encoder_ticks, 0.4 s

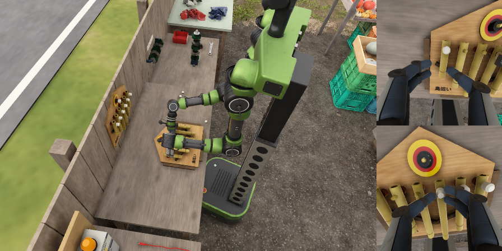R joints -36 17 67 36 -74 103, 459 117 871, 1 -6 -100, 28 -96 6, 15, tips 0 -16 144, 12 17 145, -12 16 145. L joints 21 -12 108 40 -97 90, 383 263 911, 0 0 -100, 28 -96 0, 30, tips 0 24 146, 12 -23 146, -12 -23 146. Torso joints 773. Base. Camera -8 969 2225, 23 -57 -79, -90 -43 4
1642,2246,2812,2455,1203,3219,15,0,-16,144,12,17,145,-12,16,145,2288,1910,3272,2504,942,3069,30,0,24,146,12,-23,146,-12,-23,146,773,0,0,2048

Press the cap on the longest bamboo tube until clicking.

1662,2227,2858,2492,1185,3204,9,0,-12,145,12,12,146,-12,12,146,2288,1910,3272,2504,942,3069,31,0,24,146,12,-23,146,-12,-23,147,773,0,0,2048
